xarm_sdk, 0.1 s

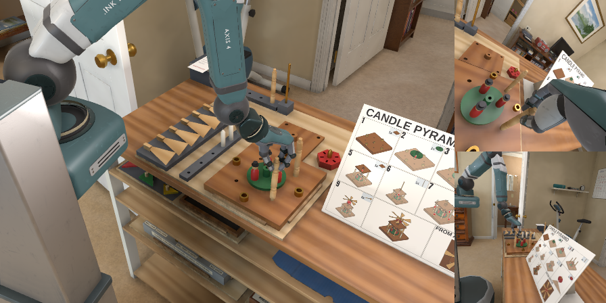R 366 -347 148, 0 -5 -100, 67 -74 3, 7, tips 15 35 124, 24 57 125, 6 58 125. Base. Camera -418 -545 843, 72 30 -63, 38 -92 -1
arm.set_servo_cartesian([365.7, -347.1, 148.3, 178.1, 1.9, 42.1])
arm.set_gripper_position(62)
arm.move_thumb(14.7, 35.5, 124.1)
arm.move_index(24.1, 57.2, 125.2)
arm.move_middle(6.4, 57.7, 125.3)
base.move(0.0, 0.0, 0.0)

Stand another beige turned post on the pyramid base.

arm.set_servo_cartesian([365.7, -347.1, 147.3, 178.0, 1.9, 42.0])
arm.set_gripper_position(0)
arm.move_thumb(16.0, 48.8, 120.1)
arm.move_index(22.5, 50.0, 122.7)
arm.move_middle(5.9, 51.9, 123.2)
